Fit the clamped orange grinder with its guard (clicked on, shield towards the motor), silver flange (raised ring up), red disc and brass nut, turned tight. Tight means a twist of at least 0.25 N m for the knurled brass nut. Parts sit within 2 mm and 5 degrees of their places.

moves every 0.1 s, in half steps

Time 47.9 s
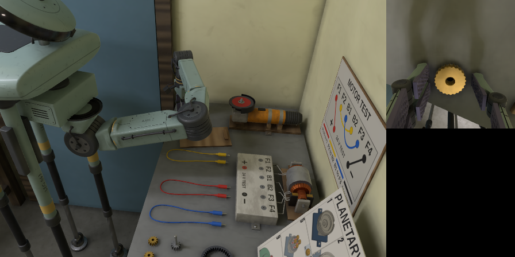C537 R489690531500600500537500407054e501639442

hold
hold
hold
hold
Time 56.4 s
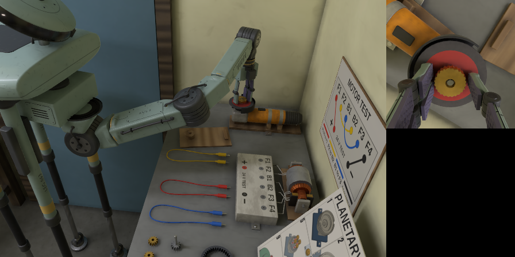C537 R548662517500600500421500439045e498629447

R500500500500376500500
R500500500500378500500
R500500500500376500500e498494500
R500500500500378500500
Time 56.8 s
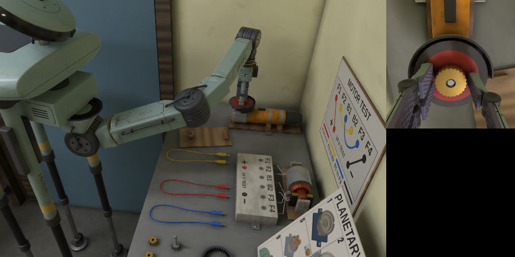C537 R548663517500600500498500400045e499630447

R500500500500392500483
R500502500500478500500
R500500500500568500500
R500500500500614500500
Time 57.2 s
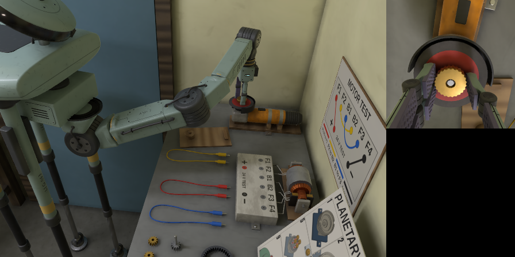C537 R548663517500600500496500400038e498630447

R500500500500620500500
R500500500498624500500
R500500500498624500500
R500500500500622500500
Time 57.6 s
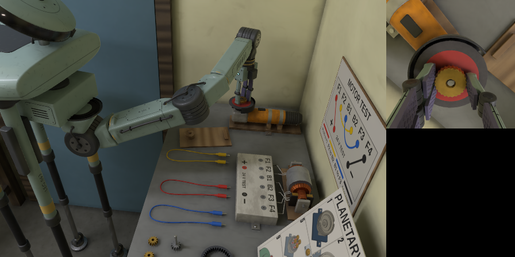C537 R548663517500600500420500441038e498627447

R500500500500624500500
R500500500500624500500
R500500500500622500500
R500500500500624500500
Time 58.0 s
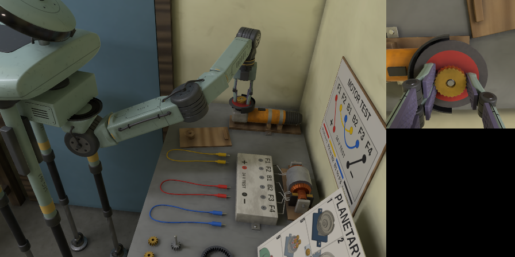C537 R548663517500600500404500527038e497625446

R500500500500622500500
R500500500500622500500
R500500500500620500500
R500500500500624500500
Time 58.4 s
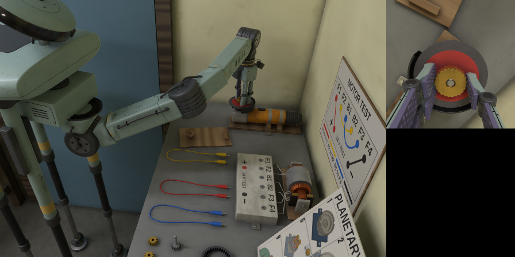C537 R548663517500600500460500592038e495622447

R500500500500622500500
R500500500500624500500
R500500500500624500500
R500500500500622500500e500498500
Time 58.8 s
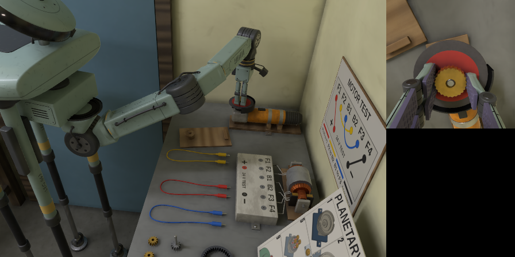C537 R548663517500600500547500588038e494618447

R500500500500624500500
R500500500500624500500e502506498
R500500500500624500500
R500500500500622500500
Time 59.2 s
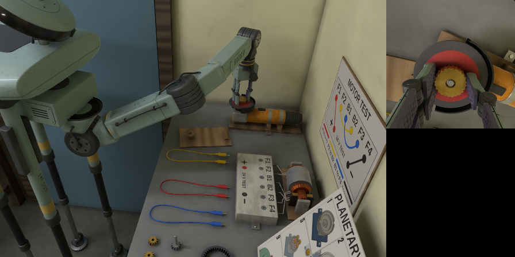C537 R548663517500600500598500519038e494619447

R500500500500616500500
R500500500500574500500
R500500500500526500500
hold
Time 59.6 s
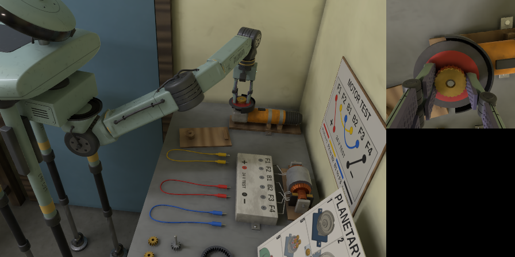C537 R548663517500600500597500475038e493616447

hold
R500498500500450500510
R500498500500400500507
R500498500500380500500
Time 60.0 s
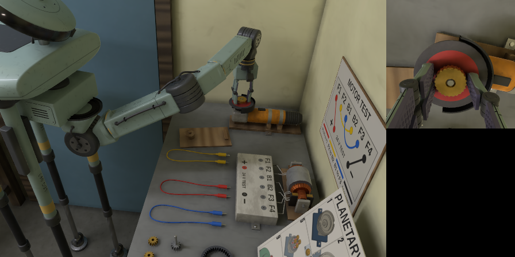C537 R548663517500600500598500520045e493618447

R500500500500380500500
R500500500500376500500
R500500500500376500500
R500500500500376500500
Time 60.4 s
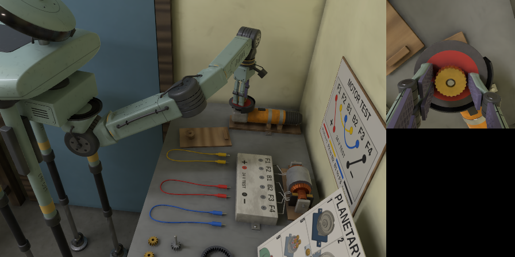C537 R548663517500600500545500589045e495621447

R500500500500378500500
R500500500500376500500
R500500500500374500500
R500500500500378500500
